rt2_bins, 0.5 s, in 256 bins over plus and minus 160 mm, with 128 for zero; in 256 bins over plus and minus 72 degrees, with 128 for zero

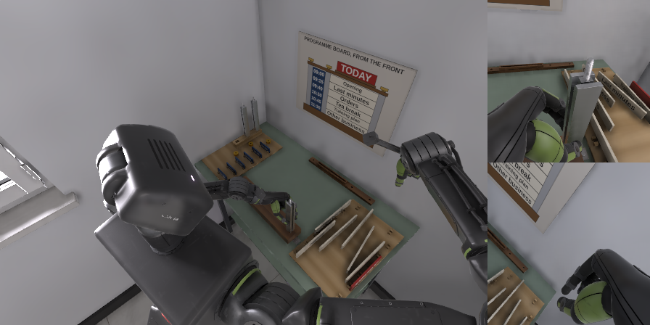R 518 -286 365, -1 0 -100, 100 0 -1, 0, tips 15 37 124, 16 56 126, 6 44 74, -10 40 66, -22 39 60. L 380 -40 113, -14 -64 -75, -98 20 1, 17, tips 15 -28 124, 23 -61 125, 6 -61 124, -10 -43 56, -22 -42 51. Base. Camera -25 -291 939, 46 50 -73, 63 -76 -12

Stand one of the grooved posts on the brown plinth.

0 128 128 128 128 128 128 253 128 128 128 128 128 128 128 128 128 128 128 128 128 128 128 128 128 128 128 128 128 155 128 144 130 129 116 129 129 112 131 128 130 131 128 129 131 128 128 128
